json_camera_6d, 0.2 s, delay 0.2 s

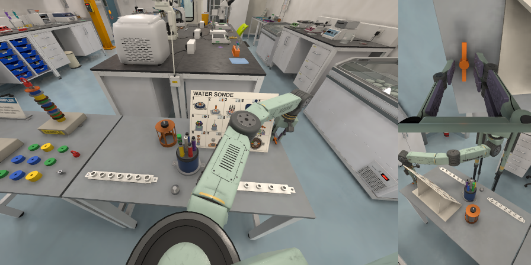R 438 24 757, 0 70 71, -98 -13 13, 34. Base. Camera 580, 0 -71 -71
{"arm": {"position": [0.438, 0.024, 0.757], "rotation": [-0.188, 0.698, -0.691, -0.982, -0.132, 0.133], "gripper": 0.034}, "base": [0.000, 0.000, 0.000]}

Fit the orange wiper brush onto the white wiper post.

{"arm": {"position": [0.438, 0.029, 0.762], "rotation": [-0.185, 0.699, -0.691, -0.983, -0.131, 0.131], "gripper": 0.034}, "base": [0.000, 0.000, 0.000]}
